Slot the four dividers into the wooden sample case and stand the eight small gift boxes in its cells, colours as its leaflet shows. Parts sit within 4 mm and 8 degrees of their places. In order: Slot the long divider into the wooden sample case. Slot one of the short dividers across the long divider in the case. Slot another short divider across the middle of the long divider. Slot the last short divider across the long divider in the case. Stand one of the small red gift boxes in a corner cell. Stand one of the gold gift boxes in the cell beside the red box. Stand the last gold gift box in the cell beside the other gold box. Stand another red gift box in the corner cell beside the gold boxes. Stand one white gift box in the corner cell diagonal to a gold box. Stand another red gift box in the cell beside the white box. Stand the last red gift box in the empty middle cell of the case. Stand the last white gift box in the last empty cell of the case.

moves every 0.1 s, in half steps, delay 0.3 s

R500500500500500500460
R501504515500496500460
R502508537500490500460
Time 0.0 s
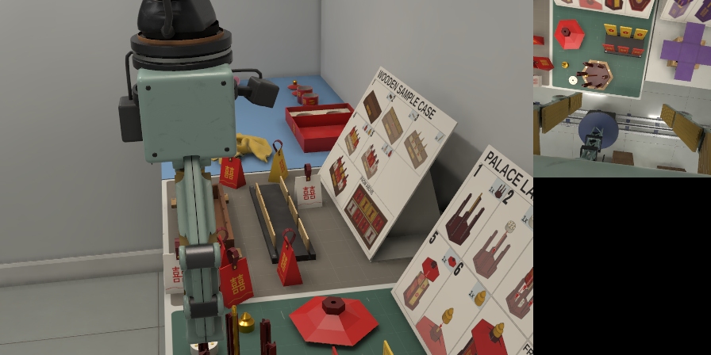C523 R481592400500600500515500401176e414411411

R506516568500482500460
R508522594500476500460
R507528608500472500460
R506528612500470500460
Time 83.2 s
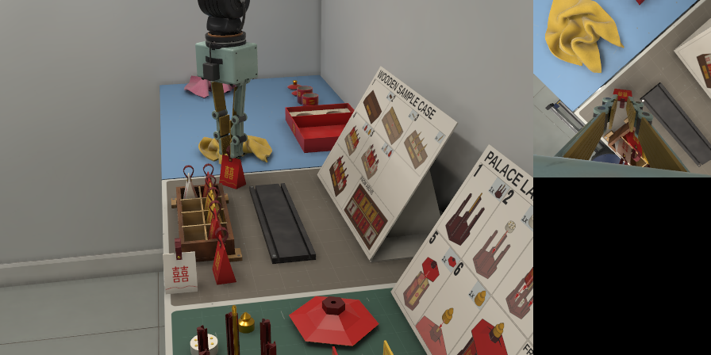C523 R475635620500600500577500436013e414483544

R500478500500504500500
R499454497500510500500
R496422488500518500500
R493408477500524500500
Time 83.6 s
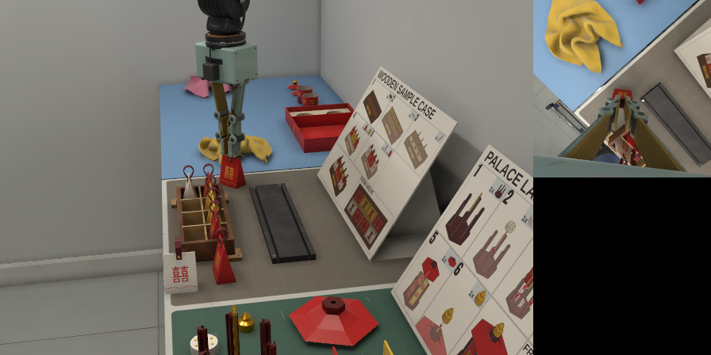C523 R475635620500600500576500435010e414483544

R488400462500526500500
R481404449499528502500
R476416435497528503500
R473426425497528503500
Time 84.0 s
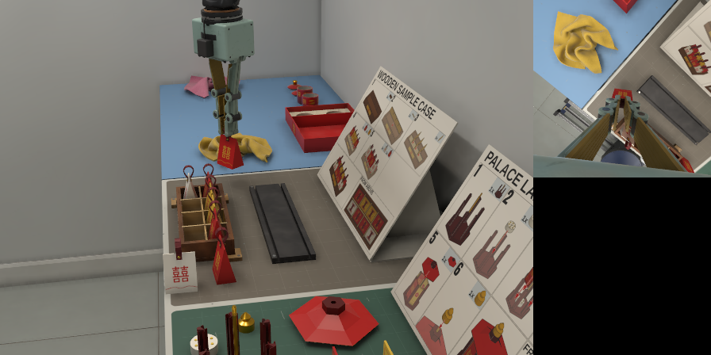C523 R473616615501600501565500424010e410467538

R469436418497528503500
R467446411497528503500
R467460406497526503500
R465474404497526503500
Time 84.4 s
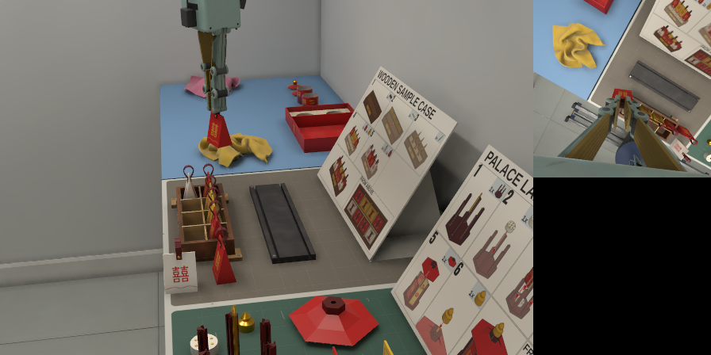C523 R468600600501600502548501412010e405446526

R467502406495528502500
R468532413495526502500
R476568433495524502500
R483590452497520503500
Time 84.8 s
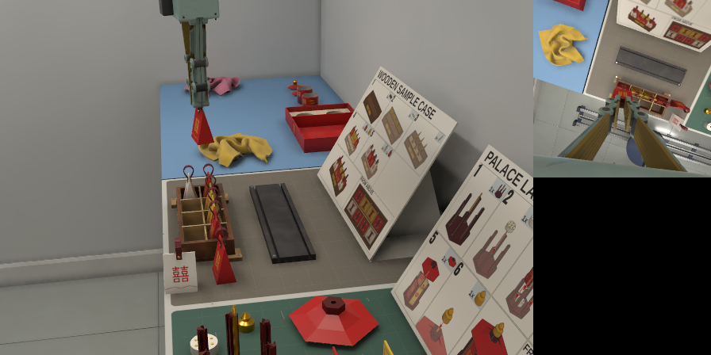C523 R460595581501600502529502404010e400432514

R490602473497512503500
R494596485
R498572495
R499550497
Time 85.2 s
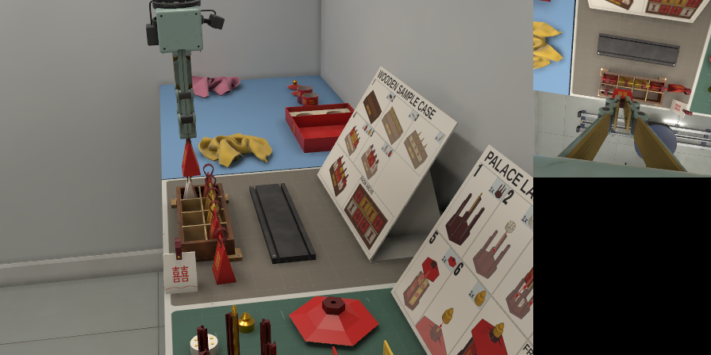C523 R456612570500600501516501401010e405436515

R500522500
hold
hold
R498498499
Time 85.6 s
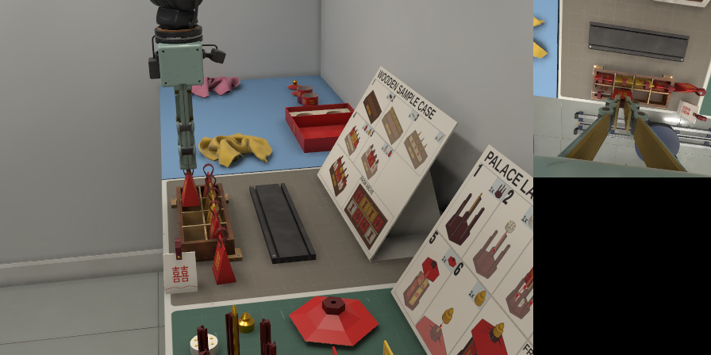C523 R456623569500600500516500401010e409443519

hold
R500502500
R500506500
R500512500
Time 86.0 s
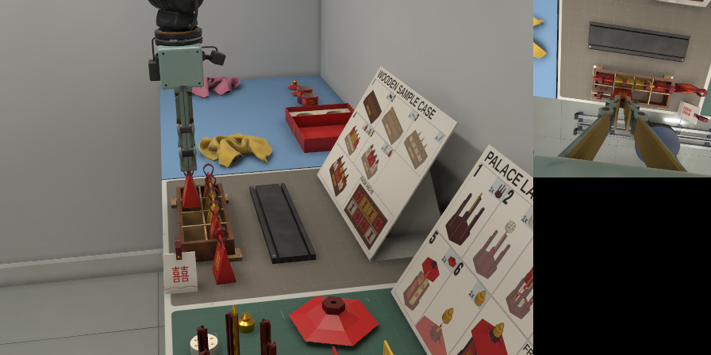C523 R456623569500600500516500401010e408443519

R500518500
R500526500
R500532500
R500530500
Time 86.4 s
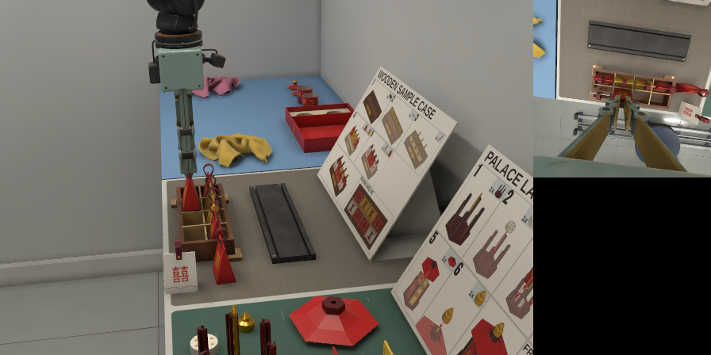C523 R456625570500600500516500401010e409444520

R500526500
R500520500
R500514500
R500506500
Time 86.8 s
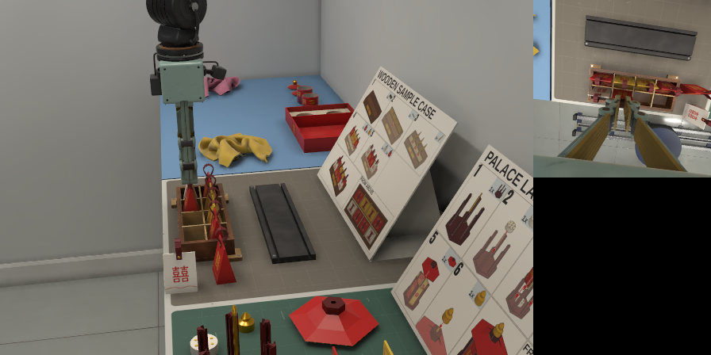C523 R456632570500600500516500401010e411449522

hold
hold
R500500500500500500514
hold
hold
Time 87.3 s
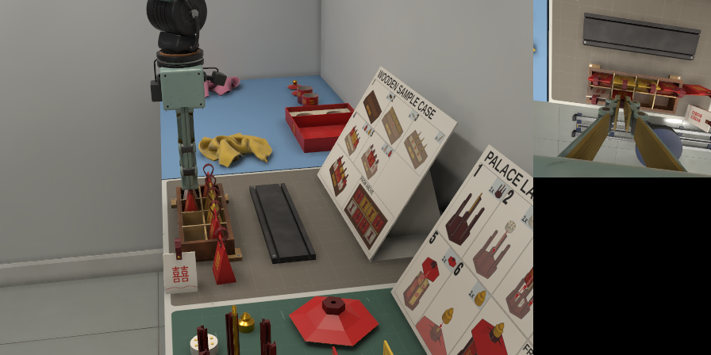C523 R456634570500600500516500401010e412450523

hold
hold
hold
hold
